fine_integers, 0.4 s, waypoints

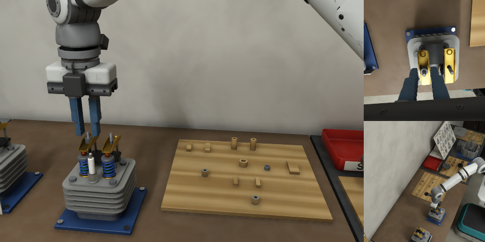R 448 535 169, 0 0 -100, 0 -100 0, 20. Base. Camera -137 285 450, 91 12 -40, 13 -99 0
44805,53476,16926,-31389,-26,-15,1958,0,0,0

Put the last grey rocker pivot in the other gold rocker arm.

47241,48342,18611,-31380,-173,-58,1958,22,3,0
